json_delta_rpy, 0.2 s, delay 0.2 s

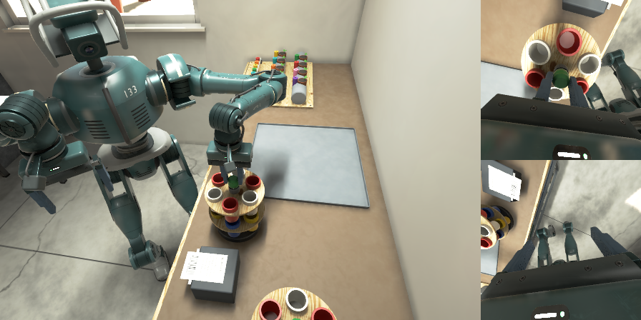R 397 -124 333, 0 0 -100, 0 -100 0, 110. L 423 227 214, -1 0 -100, -60 -80 0, 31. Base. Camera 905 37 777, -66 30 -69, 46 88 -6

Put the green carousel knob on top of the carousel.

{"left": {"rotation": {"roll": 0.0, "pitch": 0.0, "yaw": -0.2}, "grip": 0.42}}
